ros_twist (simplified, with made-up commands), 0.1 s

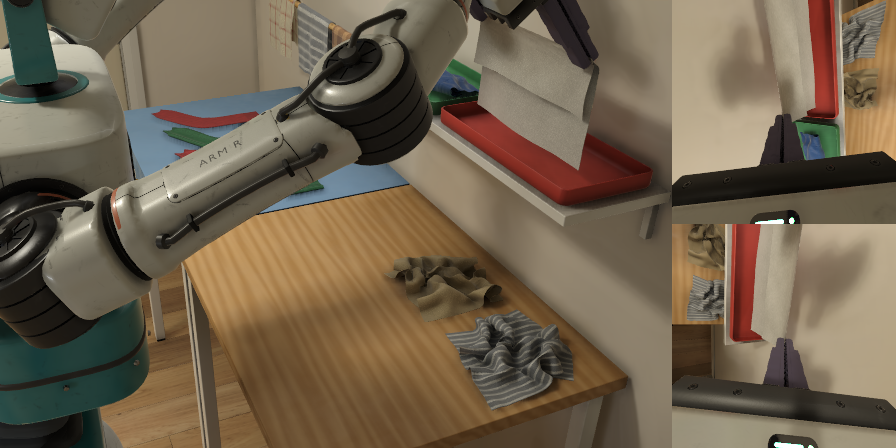R 687 -95 1277, 64 7 -77, 77 2 64, 2. L 678 130 1278, 65 -3 -76, -76 -2 -64, 2. Base. Camera 86 -823 1554, 31 81 -50, 93 -36 0

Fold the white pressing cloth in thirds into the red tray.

right_twist: {linear: {x: 0.000, y: 0.000, z: 0.000}, angular: {x: 0.00, y: 0.00, z: 0.00}}
right_gripper: {position: 0.005}
left_twist: {linear: {x: 0.000, y: 0.000, z: 0.000}, angular: {x: 0.00, y: 0.00, z: 0.00}}
left_gripper: {position: 0.000}
cmd_vel: {linear: {x: 0.000, y: 0.000}, angular: {z: 0.00}}
